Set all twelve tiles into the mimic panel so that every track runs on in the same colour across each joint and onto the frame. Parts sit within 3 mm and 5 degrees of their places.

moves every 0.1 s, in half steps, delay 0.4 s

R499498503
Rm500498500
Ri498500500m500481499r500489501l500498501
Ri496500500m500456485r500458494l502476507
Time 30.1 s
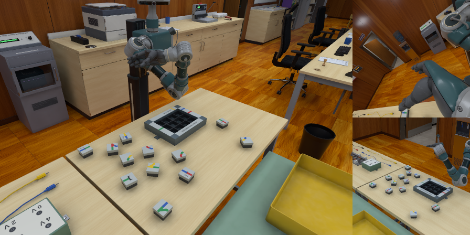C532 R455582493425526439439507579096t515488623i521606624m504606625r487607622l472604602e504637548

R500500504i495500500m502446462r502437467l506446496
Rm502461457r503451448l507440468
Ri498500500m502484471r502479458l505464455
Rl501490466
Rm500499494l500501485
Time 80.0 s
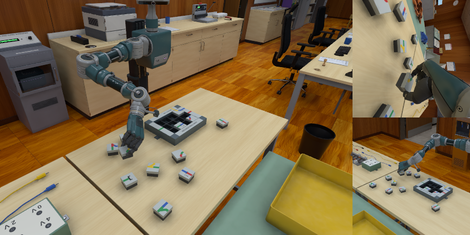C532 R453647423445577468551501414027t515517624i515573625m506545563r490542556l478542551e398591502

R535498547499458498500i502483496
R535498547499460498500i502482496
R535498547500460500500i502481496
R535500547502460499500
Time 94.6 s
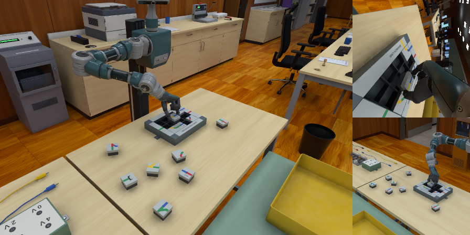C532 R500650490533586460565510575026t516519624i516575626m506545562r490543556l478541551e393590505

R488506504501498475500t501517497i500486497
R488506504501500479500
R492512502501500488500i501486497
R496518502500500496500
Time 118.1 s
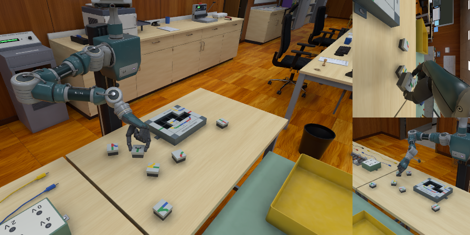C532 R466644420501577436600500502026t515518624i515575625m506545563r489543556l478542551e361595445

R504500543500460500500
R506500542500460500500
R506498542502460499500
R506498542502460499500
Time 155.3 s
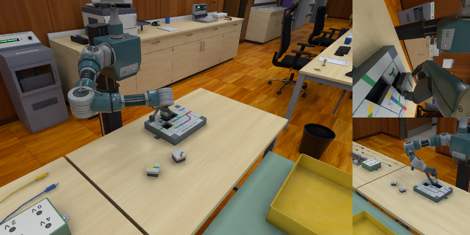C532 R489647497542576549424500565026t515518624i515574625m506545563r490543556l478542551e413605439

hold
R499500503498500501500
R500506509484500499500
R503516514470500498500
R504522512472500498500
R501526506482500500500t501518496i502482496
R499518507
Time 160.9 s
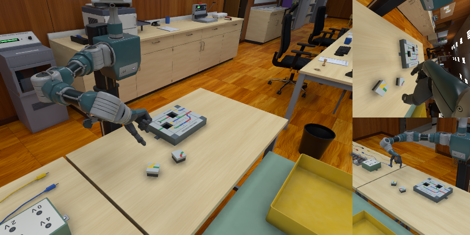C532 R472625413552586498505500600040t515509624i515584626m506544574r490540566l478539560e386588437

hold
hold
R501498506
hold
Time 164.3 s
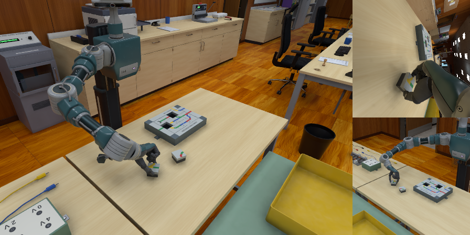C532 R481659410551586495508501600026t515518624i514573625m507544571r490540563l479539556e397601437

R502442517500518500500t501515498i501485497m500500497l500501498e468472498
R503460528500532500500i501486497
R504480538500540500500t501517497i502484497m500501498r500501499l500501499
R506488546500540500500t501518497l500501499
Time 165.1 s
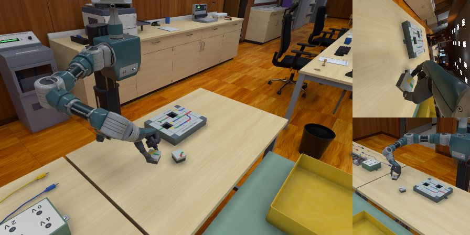C532 R481644414549586485528501596027t515517624i515573625m507544563r490541557l478541552e385594437

R508498556502540499500t501517497
R508496556502540499500
R509498558500540500500
R509498558500542500500
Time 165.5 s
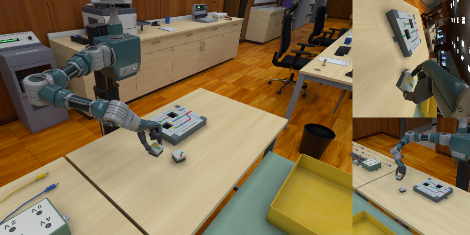C532 R483644424542586472554501584027t515517624i515574625m507545563r490542556l478542551e376593439

R509498558502542499500
R509500558502540499500
R510500555500540500500t501516497i502484497
R512498554500542500500
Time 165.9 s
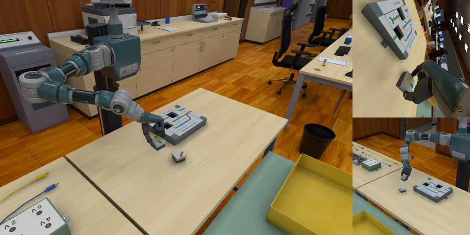C532 R484644434533586461575501566027t515517624i515574625m507545563r490543556l478542551e372591440

R512498554500542500500e554504488
R510498555500542500500
R509498554499542498500
R509500554500542500500
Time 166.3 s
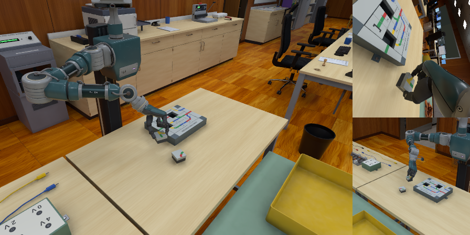C532 R486644445520586453591501541027t515517624i515574625m507545563r490543556l478542551e376591439

R511500553500540500500
R512498554500540500500
R510498555498542501500
R509500554499542503500
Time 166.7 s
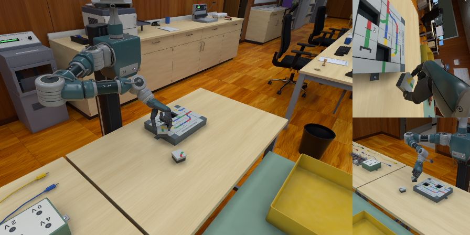C532 R488644455506586449599500513027t515517624i515574626m507545563r490543556l478542551e390593437

R510502551499540503500
R508502547500540500500e594512531
R508504543500542500500e587496530
R507504537498540501500e581478531
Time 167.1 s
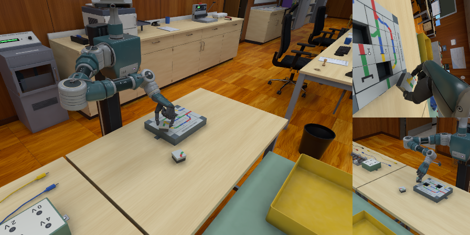C532 R489644466492586450599500484027t515517624i515574626m507545563r490543556l478542551e410596437

R506506530499536503500e569474530
R506506524500532500500e554478526
R503506514500524500500e534486519
R500504509500514500500e519486511
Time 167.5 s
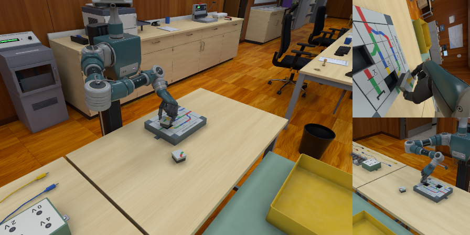C532 R491645475478586455590500456027t515517624i515574626m507545563r490543556l478542551e429598443

R499502507501506502500e509482504
R500502504e506482504
hold
hold
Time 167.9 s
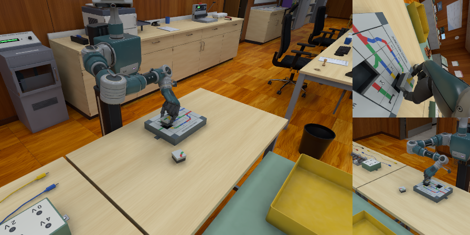C532 R492646480468586460578500437027t515517624i515574626m507545563r490543556l478542551e441594448

hold
hold
hold
hold
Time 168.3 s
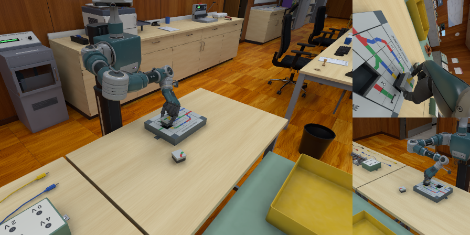C532 R492647480466586462576501435027t515517624i515574626m507545563r490543556l478542551e443591449

hold
hold
Rt500515497
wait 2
R499508494514502502500t500517497
R500516487527502504500e461484477
R495522487526502503500e462482479
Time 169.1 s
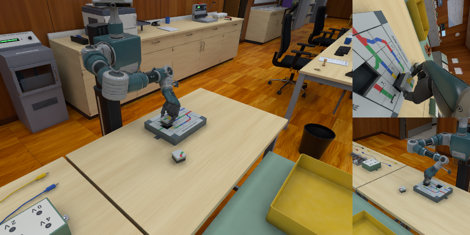C532 R492647480466586462576501435027t515517624i515574626m507545563r490543556l478542551e443591449

R498522496516500501500
R500518500
R502508495497500499500
R500506500487500497500e515488508
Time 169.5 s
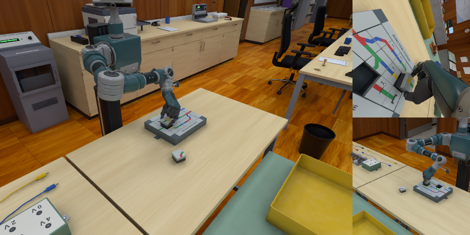C532 R492649479464589472575510435027t513517624i515574626m507545563r490543556l478542551e439590447

R499508507479500499500t502517497e538472521
R499508512475500499500e544476525
R498506514479500499500e540484525
R498504510488500499500e524492517
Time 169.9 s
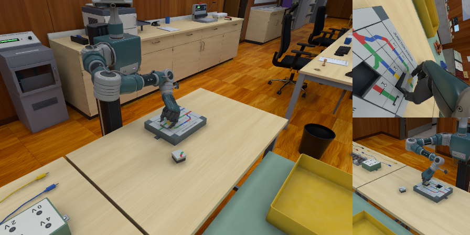C532 R492652478465590475575512435027t513517624i515573626m507545563r490543556l478542551e436590445

hold
hold
hold
Rt501508499i501492499
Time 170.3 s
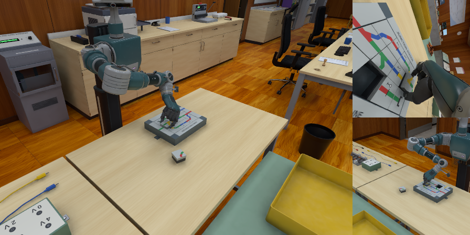C532 R492654479465586462575502434027t514517624i515573626m507545563r490543556l478542551e444586450

R499498503t500499500i500499500e501486502
Ri500501500
R499498503t500499500i500502500
Rt500499500i500502500
Rt500498500i500502500
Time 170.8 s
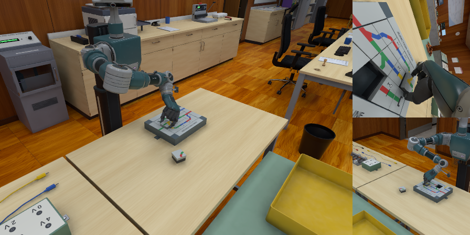C532 R492654479465585461575501434028t514516624i515573626m507545563r490543556l478542551e445585450

Rt500493500i500509500m500499504r500498504l500499503
Rt500495500m500499506
Rm500500506r500498507l501498506
Rt501500500i500501500m500500506l500499503
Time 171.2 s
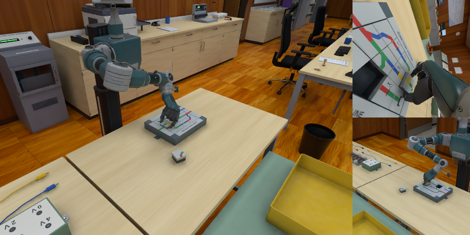C532 R491653479465585462575501434031t514514624i515576626m507545563r490543556l478542551e445583451

R500492500498498501500m500500505l500500503e501484502
R501478497498492501500m500500504r500500502l500500502e496460502
R502466490499482498500r500500502e479448495
R504466478499472498500e456454480
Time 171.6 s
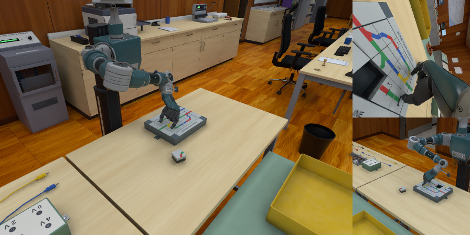C532 R491653479465585462575501434040t514509624i515584626m507544568r490541560l478540554e445583451

R508474462500464500500r500500501l501500501
R513486451500460500500e424492460
R514494444500458500500e417504461
R515498441499460498500l500499501e415504465
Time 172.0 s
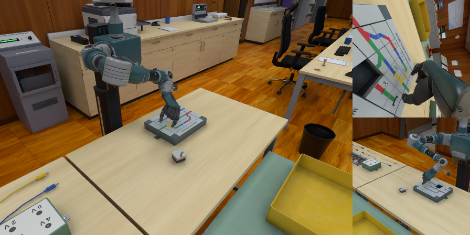C532 R492650478467585459579501439040t515509624i515584626m507544574r490540565l478540558e444576451

R515498441499460498500e416500471
R516498443499460498500e415504474
R515498441501458497500e416502480
R515498441501458497500
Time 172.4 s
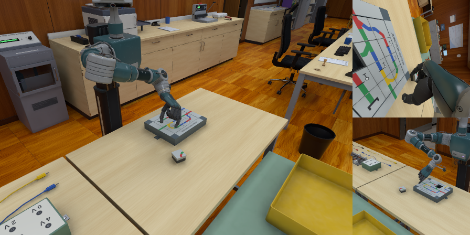C532 R495646468479585452593501462040t515509624i515584626m507544574r490540565l479540559e430573444

R514498439499460498500
R516500438500460500500
R517504440500460500500
R514506444502460499500e465508498
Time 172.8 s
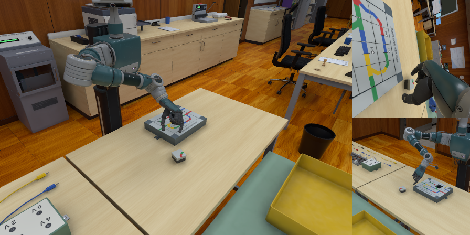C532 R498646456494585448600501490040t515509624i515584626m507544574r490540566l479539560e414573439

R511510452501460497500e467512497
R508510458501460497500e479516497
R505510470499464498500e486510498
R505506479499474498500e495510498
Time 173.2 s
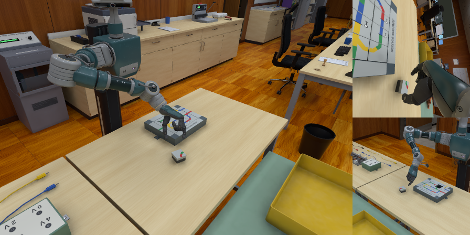C532 R502647443509585449598501519040t515509624i515584626m507544574r490540566l479539560e402573438

R504504491499484498500e497504499
Re502508499
hold
R499498503498498501500
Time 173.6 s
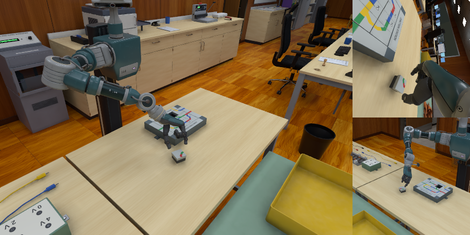C532 R504649433523586454589500545040t515509624i515584626m507544574r490540566l479539560e398575437

hold
R499500503500500500500
hold
R500510504
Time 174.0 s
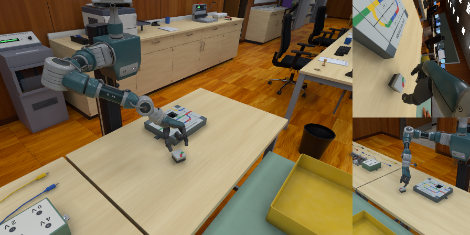C532 R505650432527586456586499551040t515509624i515584626m507544574r490540566l479539560e397577437

R503528501499500503500
R505540497
R504538498
R501528502t500506500i500496500
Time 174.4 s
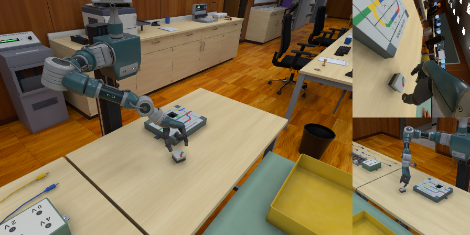C532 R505650432527585456586499552040t515509624i515584626m507544574r490540566l479539560e397577437

R500516504t500511500i500490500
R499508503t500511500i500490500
Rt500504499i501496499
Rt501513497i502486497m500500498r500500498l500500498
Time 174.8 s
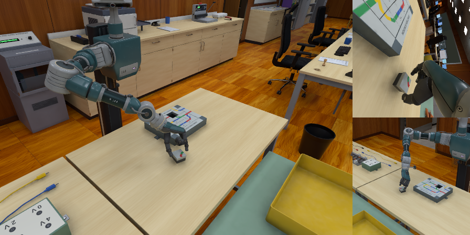C532 R506657431526586456586501552040t515509624i515584626m507544574r490540566l479539560e400579437

Rt502525494i503474493m500500497r500500497l501500497
R500500504t503531491i504469491m500500497
Rm500500497r500500497l501501497
Rt502531491m500500497r500500497
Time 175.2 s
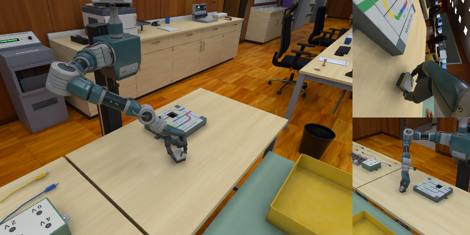C532 R506659431526586456586501552028t515518624i515577626m507544574r490540566l479539560e401581437

Rt502529492i502471491m500500497l500500498
R500498504t502526494i501474493m500500497r499500497l500500498
R499484503t503524494i501477494m500500497l500500498
R500462504t503522495i502479495m500500497r500501497l500501498
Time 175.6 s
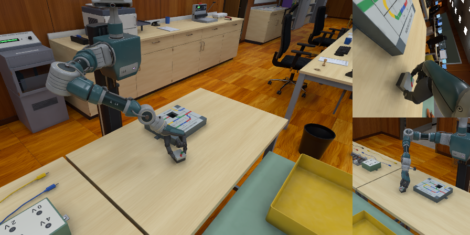C532 R506659431526586456586500552025t515519624i517575625m507544570r491540562l479539556e401581437

R499442507498502501500t502520496i502481496m500500497r500501498l500501498
R497434513498506501500t501518497i502482497
R497444529501516502500i502483497m500501498r500501499l500501499
R497462547501528502500t501518497e500502500
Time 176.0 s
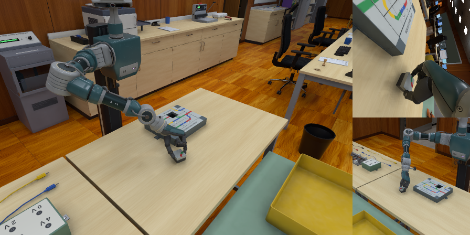C532 R506658431526586456586501552025t515519624i515575625m507544566r490540559l479540553e401580437

R497482569501536502500t501517497i502484497r500501499
R495494583500540500500r499502499
R494496595499540498500t501516497
R493498600499540498500
